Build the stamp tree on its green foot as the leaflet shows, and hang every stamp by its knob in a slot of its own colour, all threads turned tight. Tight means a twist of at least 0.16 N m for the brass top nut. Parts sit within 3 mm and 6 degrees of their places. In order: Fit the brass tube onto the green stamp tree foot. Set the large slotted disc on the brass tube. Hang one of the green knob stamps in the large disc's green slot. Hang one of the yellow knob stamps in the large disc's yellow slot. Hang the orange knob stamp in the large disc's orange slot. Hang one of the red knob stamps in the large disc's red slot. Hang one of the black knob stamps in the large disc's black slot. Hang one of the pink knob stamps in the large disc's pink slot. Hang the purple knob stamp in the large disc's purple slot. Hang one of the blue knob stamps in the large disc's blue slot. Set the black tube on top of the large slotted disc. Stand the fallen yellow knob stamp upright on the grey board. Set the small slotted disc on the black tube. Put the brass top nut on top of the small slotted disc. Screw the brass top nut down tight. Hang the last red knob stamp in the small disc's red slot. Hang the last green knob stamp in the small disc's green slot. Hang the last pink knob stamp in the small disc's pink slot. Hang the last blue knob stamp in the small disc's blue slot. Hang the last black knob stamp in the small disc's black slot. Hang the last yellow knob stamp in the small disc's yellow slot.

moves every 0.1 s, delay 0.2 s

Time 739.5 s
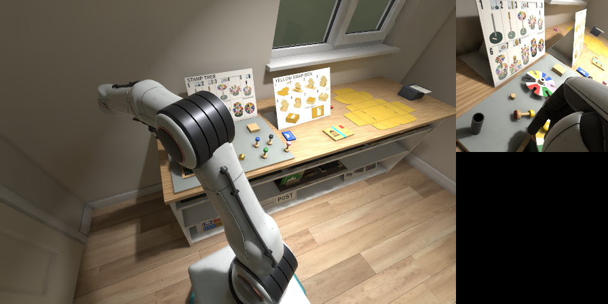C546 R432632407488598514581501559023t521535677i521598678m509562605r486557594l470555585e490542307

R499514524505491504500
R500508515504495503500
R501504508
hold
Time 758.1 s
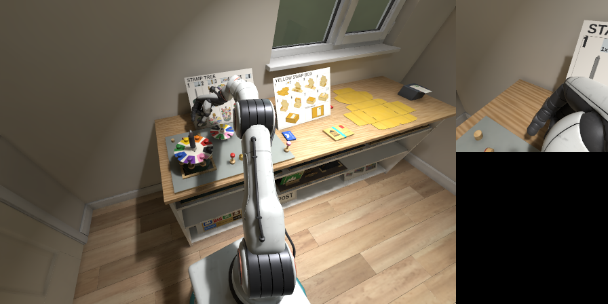C546 R458643448455582465439500579021t521536677i522596678m509562605r486557594l470556585e519566346

R493506493
R488511489
R485515486
R486517486
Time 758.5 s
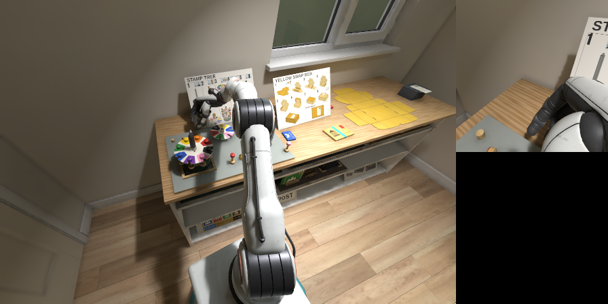C546 R456645446455582465439500579021t521536677i522596678m509562605r486557594l470556585e519565346

R490517490
R494517494
R497517496
R500515498
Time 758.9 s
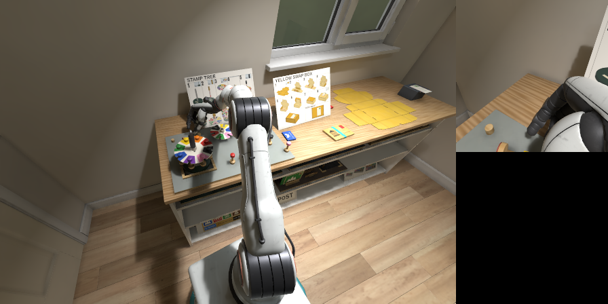C546 R451653441455582465439500579021t521536677i522596678m509562605r486557594l470556585e516564344

R501514500500500500500t500504500i500498500
R501512500t500506500i500496500
R500509499t500506500
R500504499t500505500i500496500
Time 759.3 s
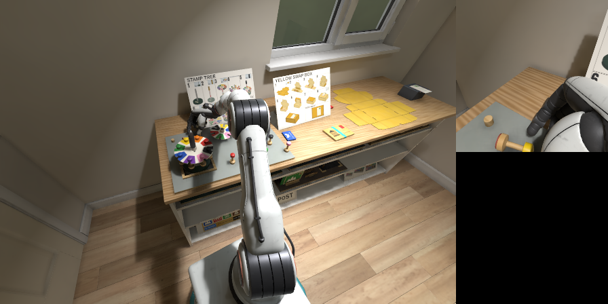C546 R451660440455582464439501579019t522538677i522595678m509562605r486557594l470556585e516566346

Rt500504500i500496500
Rt500505500i500496500
Rt500506499i500496500
Rt499506499i500495500
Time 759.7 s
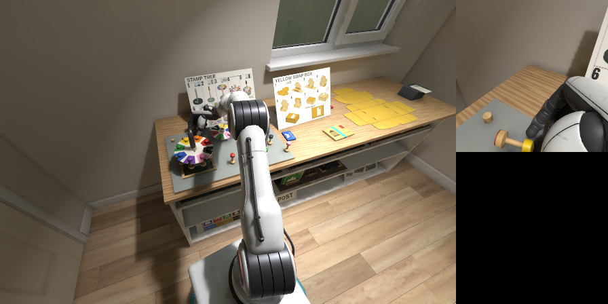C546 R451662440455582464439501579012t522543677i522591678m509562605r486557594l470556585e515567347

Rt499506499i500495500
Rt499503499i500497499
Rt500510497i501491497m500500497r500500497l500500497
R500498499m500499495r500500496l501500496
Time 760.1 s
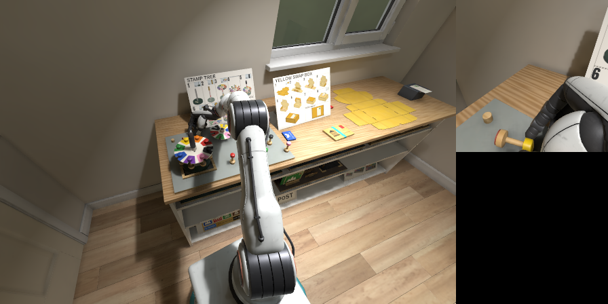C546 R451662440455582464439501579006t522547677i522587679m509562605r486557594l470556585e515567347

R500492499t500508498i501494498r500500496
R500485499t500508498i501493498m500500495r500500496l501501496
R500474499501500499500m500500495r500500496
R499467498502500497500r500500496l501501497
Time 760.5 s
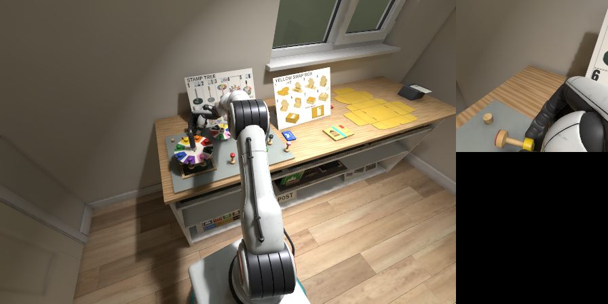C546 R450660440455582464439501579005t522547676i522587678m509561601r486557590l471556581e516566346

R497470497506499493500t501509498i501492498m500500496r500501496l500501497
R496480496509499488500t501511497i501490497m500500496r500501496l500501497
R495488495510500486500t502512497i502489497m500500496r499501496l500501497
R494492495511500485500t501514496i502487496m500500496r499501496l500501497
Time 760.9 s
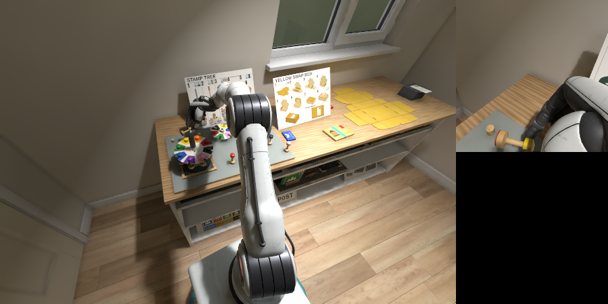C546 R450649440459586468439500579005t522548676i522587678m510561596r486557585l470557577e515560341

R494496494512500484500t502515495i503485495m500501497
R494498494512500485500t502517495i503483495r500502498l500501498
R494498495512500485500m499502498
R494498495512500484500r500502499
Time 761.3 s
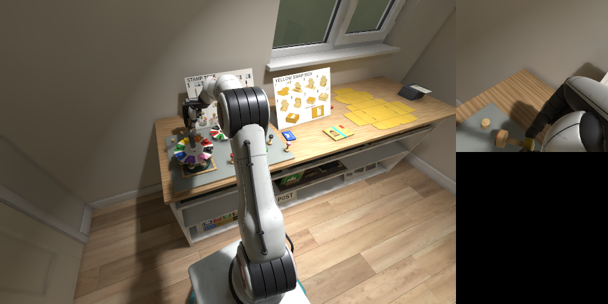C546 R449646439482597485439501579004t522548676i523587678m510562591r486559581l469559573e511551332

R494498495512499484500r499502499
R494499495512499485500
R494499495511500485500
R494500495511500485500
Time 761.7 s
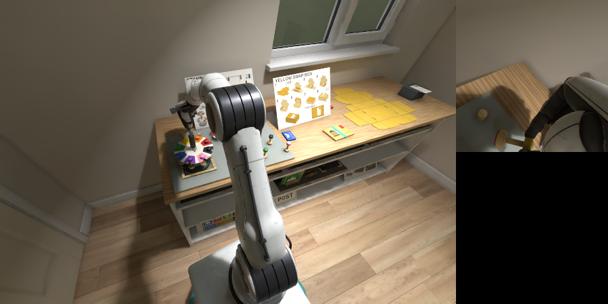C546 R448646439505600503438500579005t522549676i523587678m509564589r486561579l469559572e506546324

R495500495511500486500
R496500495510500487500
R496500495510500486500
R495501496510500486500
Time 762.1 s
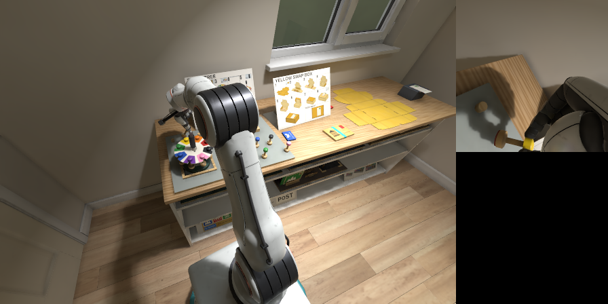C546 R446646437525595519438500579005t522549676i523587678m509564589r485561579l469559572e502544318

R495502496510500486500
R496502496511500485500
R496502495512500484500
R496502496512501484500
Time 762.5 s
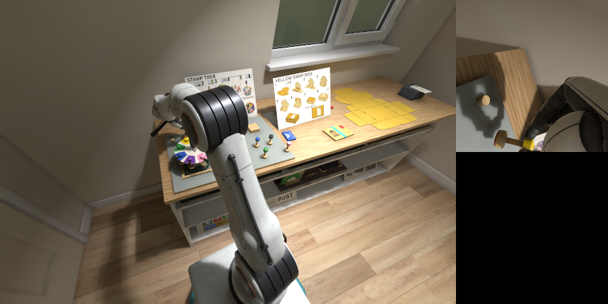C546 R445646437543584533438501579005t522549676i523587678m509564589r485561579l469559572e497544316

R496502496512501485500
R496502496511500486500
R497502497510500487500
R499502498507500490500
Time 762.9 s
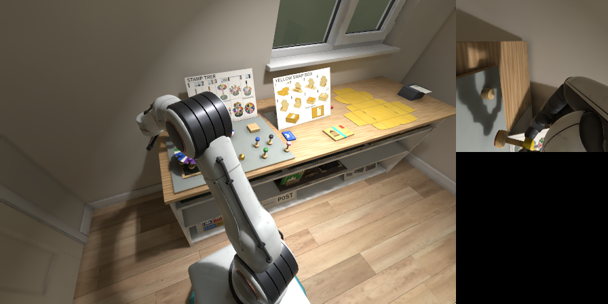C546 R443646436559566546438500579005t522549676i523587678m509564589r485561579l469559572e490547315

R500501498504500494500
R501500499502500497500
Rt503511497i501489496
Rt502506499i500493498
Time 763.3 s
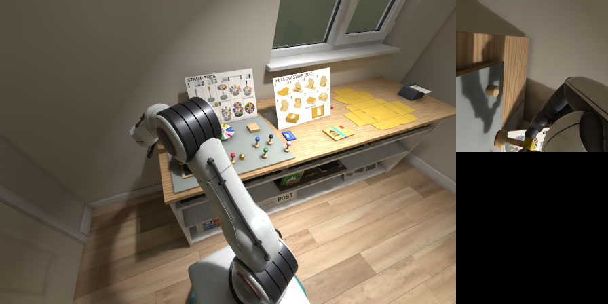C546 R443646435566554552438500579005t522549676i523587678m509564589r485561579l469559572e485550316

Rt502507498
hold
hold
R502499499
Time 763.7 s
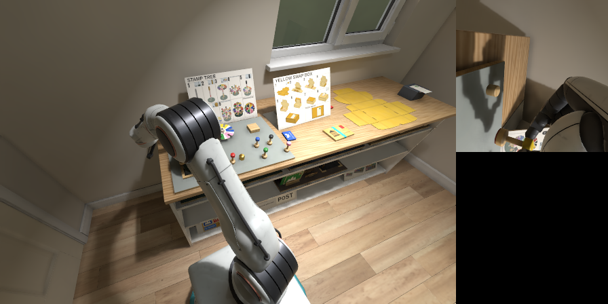C546 R443646435567553552438501579006t523548677i522587678m509564589r485561579l469559572e484550316

hold
hold
hold
R502502500
R502506499t500507498
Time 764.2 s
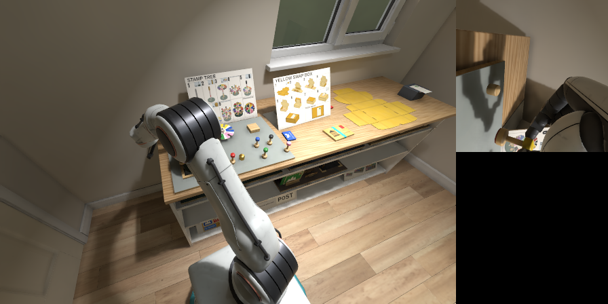C546 R443646435567553552438501579006t524548676i522587678m509564589r485561579l469559572e484550316

R503510499500500499500
R503512499
R502510500
R501506500t500505499i501494499
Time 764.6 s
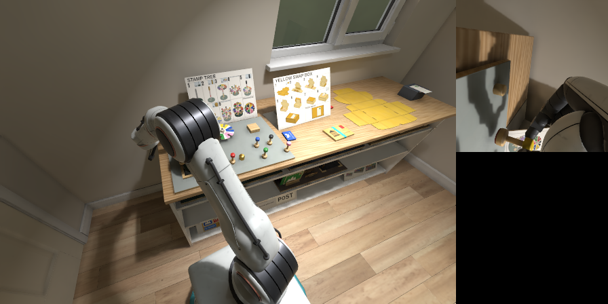C546 R444649435567553552438501579006t523548676i522587678m509564589r485561579l469559572e484551317

R501502499t500502500i500498500
Rt500499500i500501500
Rt500499500
Rt500498500i500502500
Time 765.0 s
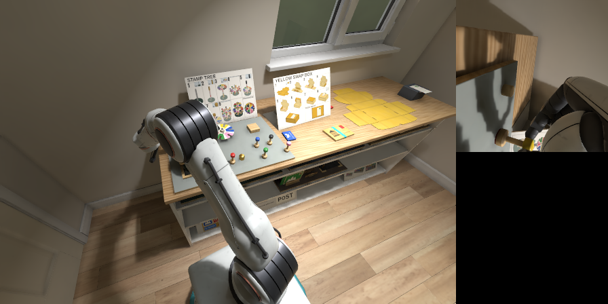C546 R444652435567553552438501579007t523547677i522588679m509564589r485561579l469559572e483552318

Rt500497500i499502500
R501499500t500494500i499506500m500499503r500499502l500499502
Rt499491500i499507500m500500503
Rm500498510r500497508l501497507
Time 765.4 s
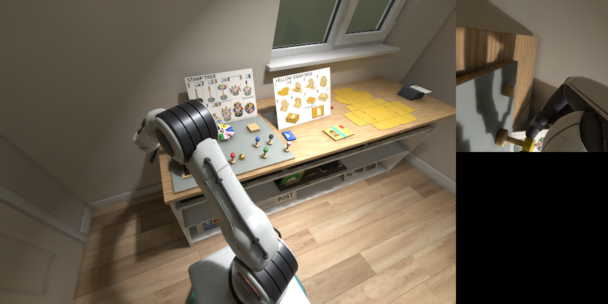C546 R444652435567553552438501579010t523545677i522590679m509564589r485561579l469559572e483552318

Rm500499506r500498506l501499504
Rt499499500m500499510r501496506l501498508
Rm500500507r500498505
Rm500500507l501499505
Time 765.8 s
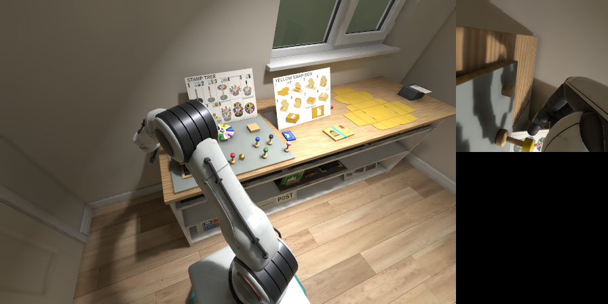C546 R444652435567553552438501579021t522537677i521597679m509562597r486558587l469557578e483552318

Rr500500503
Rr500501502
Rr500501502l501500501
Rr500501502
R501498500
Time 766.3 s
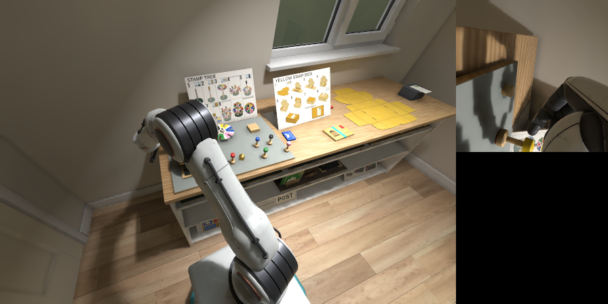C546 R444652435567553552438501579021t521536677i521597679m509561605r486556592l470555584e483552318

R501493500
R501486499
R502477499
R505473500499501501500
R515478504497503505500
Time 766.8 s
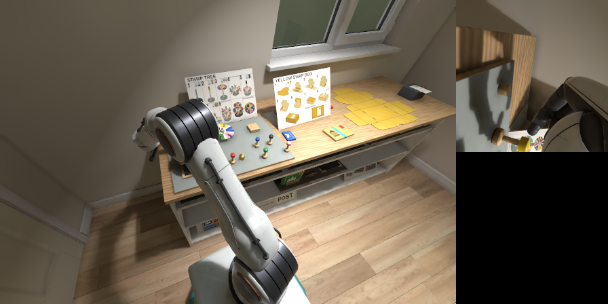C546 R444650435567553552438501579021t521536677i521597679m509561605r486557594l470555585e484551317

R527487507496505508500
R538493510495508511500
R545495512493509513500
R549496513492509514500
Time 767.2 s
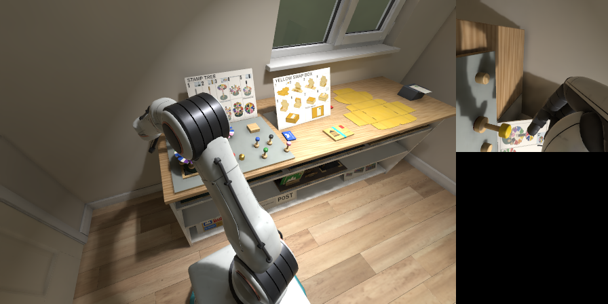C546 R448641436566557549440500580021t521536677i521597679m509561605r486557594l470555585e490547315

R549496512493509515500
R549496512493510515500
R548496512493510514500
R546495512494509513500
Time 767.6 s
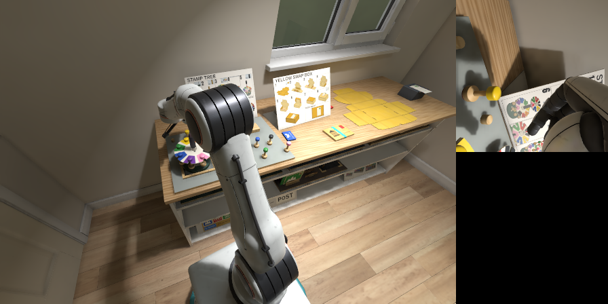C546 R469641441557576531453499588021t521536677i521597679m509561605r486557594l470555585e500542315

R540496510495508512500
R529497507496505508500
R518498504498503505500
R508499501499502502500
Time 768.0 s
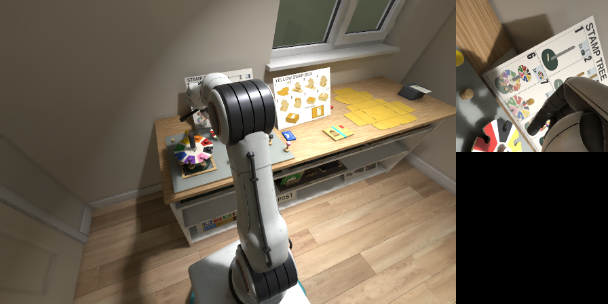C546 R488640446544588516466500594021t521536677i521597679m509561605r486557594l470555585e509541316

hold
hold
hold
hold
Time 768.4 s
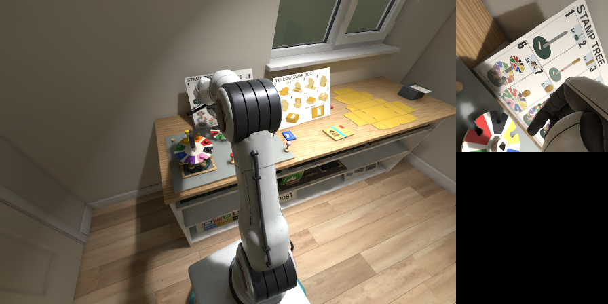C546 R492640447540591512469501595021t521536677i521597679m509561605r486557594l470555585e511541317

R500500499
hold
hold
R500499499
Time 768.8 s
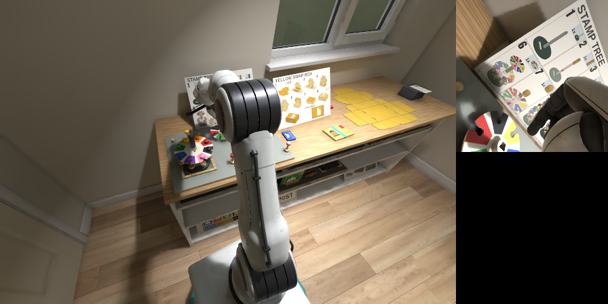C546 R492640447541591512469501595021t521536677i521597679m509561605r486557594l470555585e511541317

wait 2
R501503499
R501508499
R500516499
R500522499
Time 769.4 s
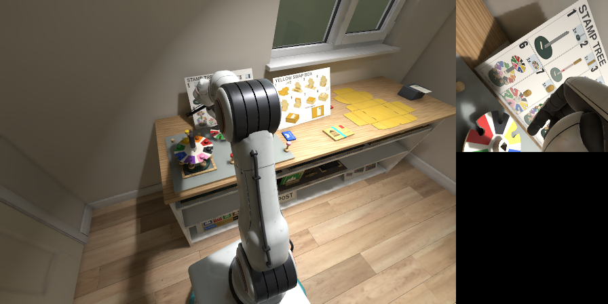C546 R492641447541591512469501595021t521536677i521597679m509561605r486557594l470555585e511541317

R500524499
R500522499t500504500i500495500
R501517499t500506500i500492500
R501510500
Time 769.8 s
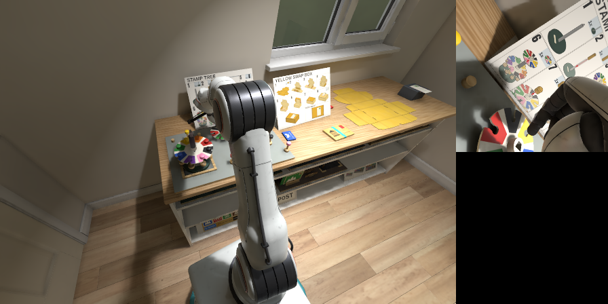C546 R492650447541591512469501595021t521536677i521597679m509561605r486557594l470555585e510543320

R501504499t500505500i501492500
Rt500504500i501492500
Rt500501500i501492499
R500501499t500504499i501493498
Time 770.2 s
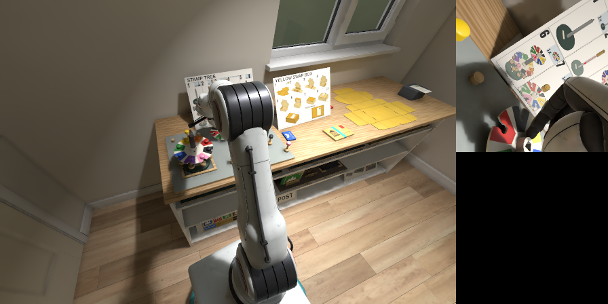C546 R492655447541590513469501595012t521542677i521590679m509561605r486557594l470555585e509544322

Rt501512497i502487496m500500497r500501497l500500497
Rt502521494i503482494m500499495r500500496l501500496
R501500499t502523493i503480493r500500496
R501495499t502524493i503479493m500500495r500500496l501501496
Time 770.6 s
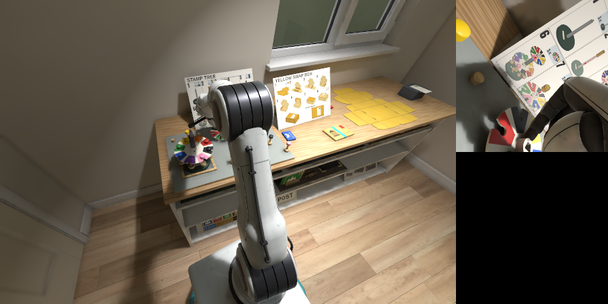C546 R492655447541591513469500595010t521542677i522585679m509562604r486557592l470556583e509544322

R500487498m500500495r500500496
R497473494t502516496i502485495r500500496l501501497
R494463488t502514496i502487496m500500496r499501496l500501497
R491456483t503517495i503485495m500500496r499501496l500501497
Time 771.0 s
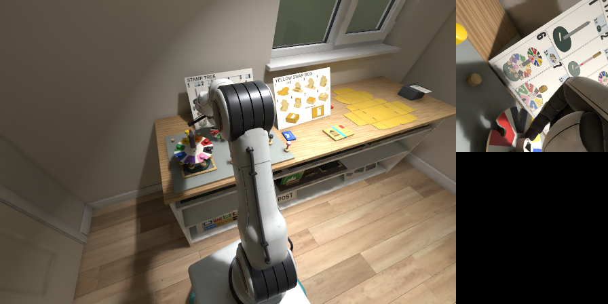C546 R492652446541591513469501595008t520544677i522585679m509561597r486557587l470556579e510544321

R489454481t503519495i503483495m500500496r500501496l500501497
R488452480t503521494i503481494m500500496r500501497l500501497
R488452479t503523493i503479493m500501497r500501497
R488452478r499502498l500501498
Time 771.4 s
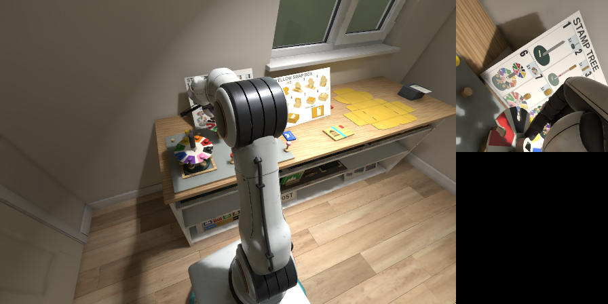C546 R488633440540590513469500595009t521543677i523586679m509561593r486558582l470558575e511538311

R488454477m500502498l500501499
R484458472t504522494r499502499
R481464467
R478473461
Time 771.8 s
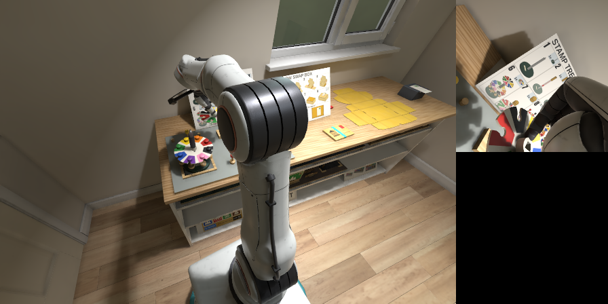C546 R482613430541590514469500595009t521544677i523586679m509563590r486560580l469559572e513533300

R476484457
R474493455
R474498455
R477502458
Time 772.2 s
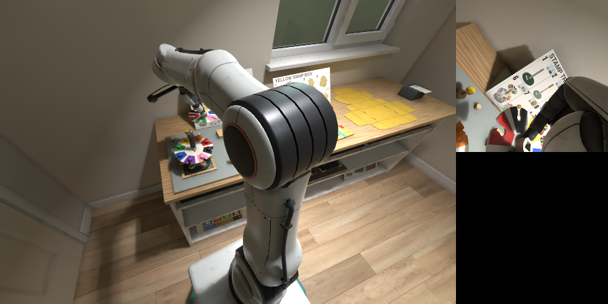C546 R473604414541590514469499595009t521544677i523586679m510564589r485560580l469559572e516530289

R480505463
R485506474
R492505485
R497504493
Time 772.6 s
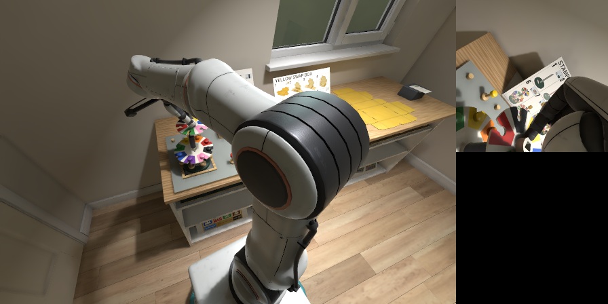C546 R463605397541590514469499595009t521544677i523586679m510564589r485560580l469559572e519529281

hold
hold
hold
hold
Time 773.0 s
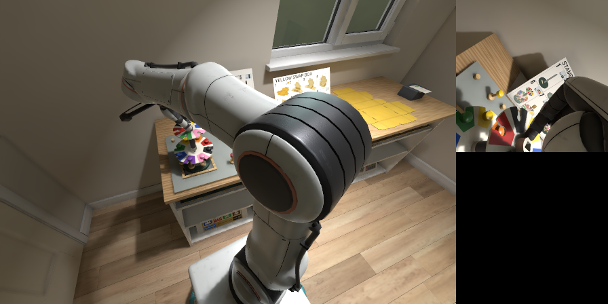C546 R461606394541590513469500595009t521544677i523586679m510564589r485560580l469559572e520529280

hold
hold
R501499500
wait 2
R500500500501501500500
R500502500501503500500
R501505500501504500500
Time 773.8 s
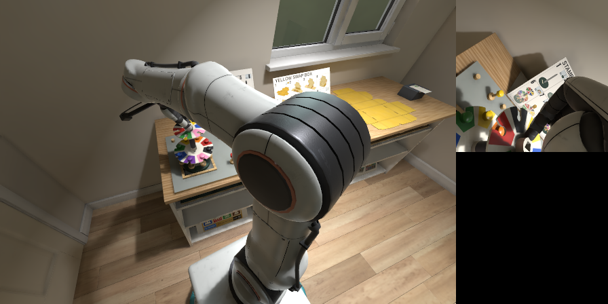C546 R462606394541590513469500595009t521544677i523586679m510564589r485560580l469559572e520529281

R501508501501504500500
R501509501
R501508500
R501505499
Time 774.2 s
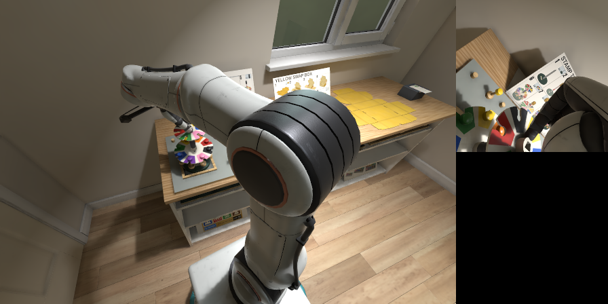C546 R461609395542590512474499597009t521544677i523586679m510564589r485560580l469559572e518529282

R501502499
R502501500t505522493
hold
R500501500
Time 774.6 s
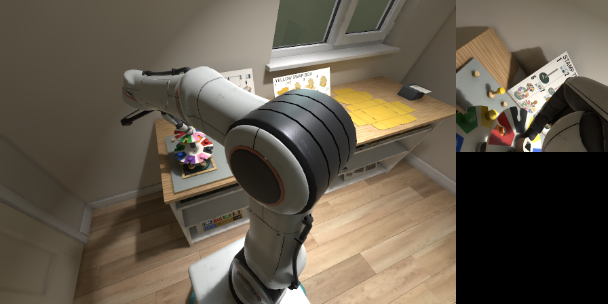C546 R461611395542590512474499597009t521544677i523586679m510564589r485560580l469559572e518529282

R498499499
R500499500
R503499500
R501499499
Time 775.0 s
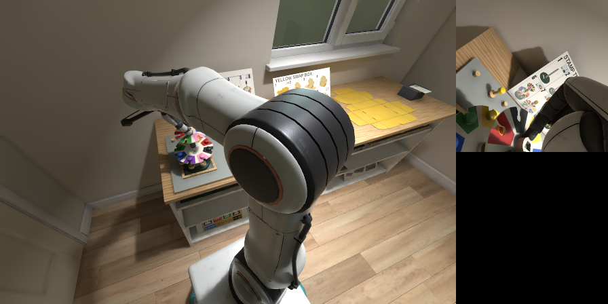C546 R461612395542590512474499597009t522544677i523586679m510564589r485560580l469559572e517530283

R499499498
R500499499
R503499500
R502499500
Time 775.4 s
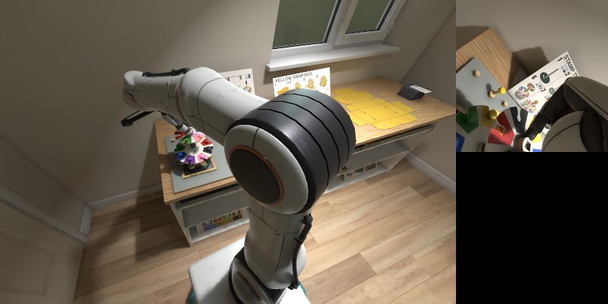C546 R461612394542590512474499597009t522544677i523586679m510564589r485560580l469559572e518530282

R500499499
R500500499
R500502500
hold
